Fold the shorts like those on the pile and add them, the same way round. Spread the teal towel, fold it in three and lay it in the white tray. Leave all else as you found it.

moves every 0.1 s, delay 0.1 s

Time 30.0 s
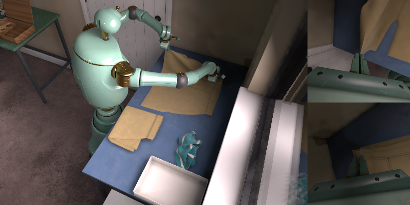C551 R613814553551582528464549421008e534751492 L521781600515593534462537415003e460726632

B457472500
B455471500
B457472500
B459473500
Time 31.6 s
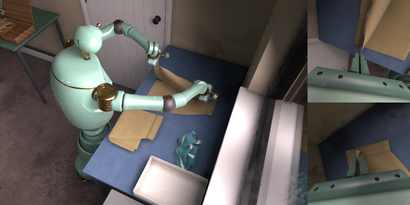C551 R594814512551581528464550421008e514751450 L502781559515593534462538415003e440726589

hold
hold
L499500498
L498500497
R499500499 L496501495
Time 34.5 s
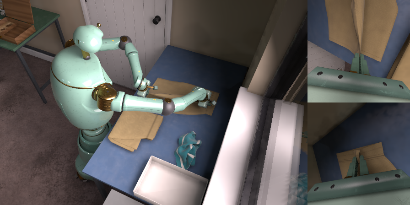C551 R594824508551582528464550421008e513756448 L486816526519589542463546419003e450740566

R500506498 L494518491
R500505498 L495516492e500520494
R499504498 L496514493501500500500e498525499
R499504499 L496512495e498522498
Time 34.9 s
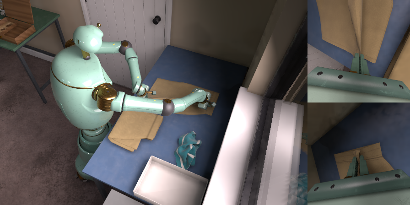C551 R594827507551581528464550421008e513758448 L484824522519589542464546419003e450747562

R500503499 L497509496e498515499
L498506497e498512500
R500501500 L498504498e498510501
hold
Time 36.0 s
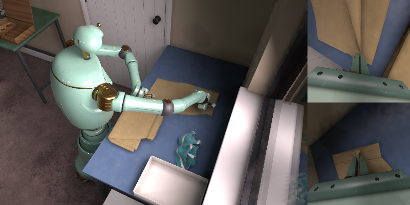C551 R593829507551582528464550421008e513759448 L483828521519588543464547419003e449756561

R498500495 L495502493
R498500495 L495502493e499505497
R498501496 L495501493e499508497
R499501496 L495501494e498509498
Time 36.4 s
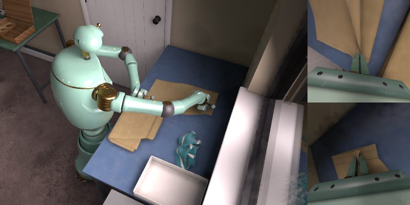C551 R593829505550581529464550421008e513759446 L481829518519588543464547420003e449757559

R499500496 L496500495e498507499
hold
hold
L499500500
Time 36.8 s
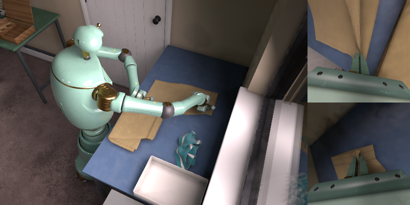C551 R592829503550581529464550421008e513759444 L480829516519588543464547420003e449760558

hold
hold
R500499500500500500514 L499499500500500500513
R500499500500500500508
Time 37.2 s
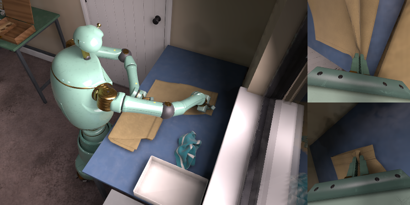C551 R592829504550581529464550421008e513759444 L480829516519588543464547420003e449760558

hold
hold
R499500501500500500506 L500499500500500500506
hold
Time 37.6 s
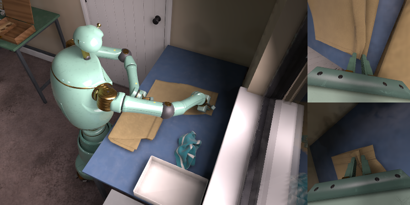C551 R592829503550581529464550421016e513759444 L480829516519588543464547420016e449760558

hold
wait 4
R500499499
hold
hold
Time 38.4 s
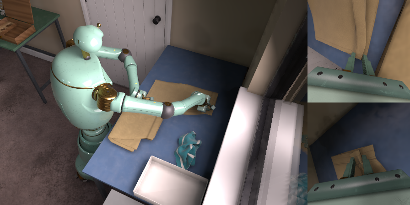C551 R592829504550581529464550421022e513759444 L480829516519588543464547420022e449760558

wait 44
R499499499 L499500499
R498499497 L498499497
R496499493499500500500 L496498493499500500500
R494499489498500500500 L495496490498500501500
R492497486498500501500 L494494489498500501500
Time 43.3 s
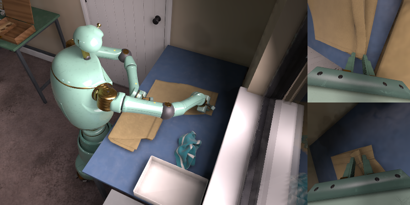C551 R592829502550582529464550421022e513758443 L479829514519589542464546419022e449760557

R491496486498500501500 L495492489498500501500
R491494485497500501500 L496490489497500501500
R491493484496500502500 L497488489496500502500
R491492485496500502500 L498487491496500502500
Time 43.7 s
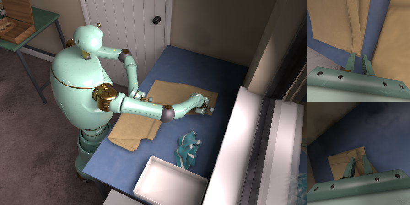C551 R588828496550583525464546419022e513755436 L478826510518590539463543418022e450758555

R492490488496500502500 L499486494496500502503
R492489491496500503500 L501486496496500502500
R492488494496500503503 L502487498496500502500
R491488496496499503500 L503488499496500502500
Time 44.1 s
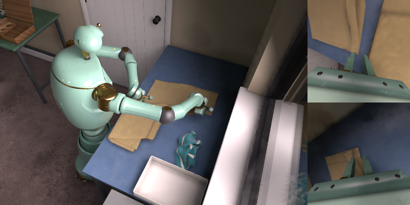C551 R585824490547586520462540417022e512751431 L478820507515593533462536415025e450755556

R492486496496500503500 L504488499495500502500
R491486496496500503500 L504488499496500502500
R491485497497500503503 L504488500496500502504
R491483498497500502500 L506488501496500502500e499501508
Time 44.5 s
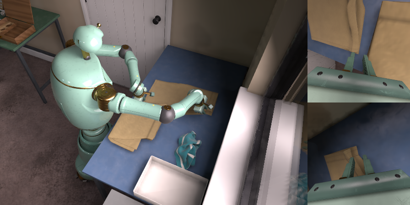C551 R581818489543589515461534414025e512747429 L479815506512596527461530413025e450753559

R490483500496499502500 L507489503496500502505
R491485500497499503500 L506491504496500502500
R493486500498500502500 L506492504497500501500
R495490500498500501500 L504494503
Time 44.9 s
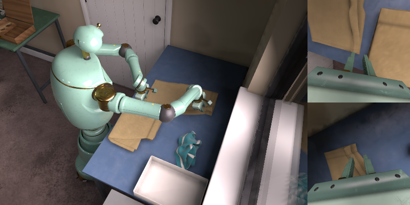C551 R577812488540591512461529413028e512742427 L482810507509597521460523411030e450753562

R496494500 L502496501499500500500
R498497501499500501500
hold
hold
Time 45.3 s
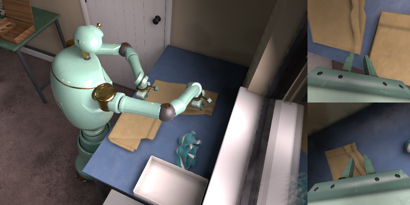C551 R576809488539592510461526412028e512740427 L483808508509598519460521411030e450752564

hold
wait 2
B501501498
B504504494
B508507489
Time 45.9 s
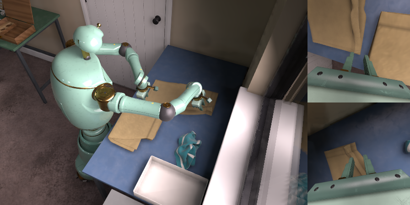C551 R576809488539592510460526412028e512740428 L483809508509598519459521411030e450752564

B510510485
B513513481
B516515477
L500500501 B519517473
